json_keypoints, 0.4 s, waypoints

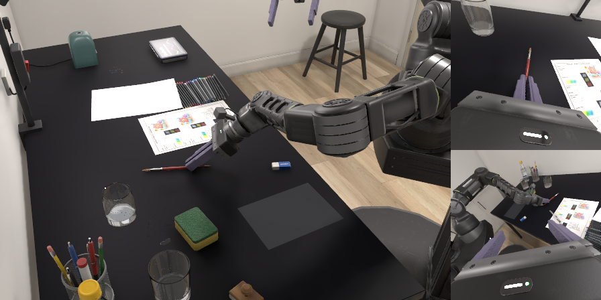R 474 -95 293, -9 84 -54, 99 0 -16, 110. L 616 320 17, 68 34 -65, 44 -90 0, 6. Camera 163 1155 766, 31 -74 -60, -93 -38 -1
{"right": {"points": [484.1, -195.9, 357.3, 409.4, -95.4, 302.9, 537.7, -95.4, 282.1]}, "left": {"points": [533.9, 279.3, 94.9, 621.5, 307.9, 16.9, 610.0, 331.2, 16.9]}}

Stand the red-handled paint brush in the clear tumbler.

{"right": {"points": [484.2, -195.5, 357.4, 409.5, -95.1, 302.9, 537.9, -95.0, 282.3]}, "left": {"points": [533.5, 280.0, 97.1, 619.7, 311.2, 19.0, 610.8, 329.1, 19.0]}}
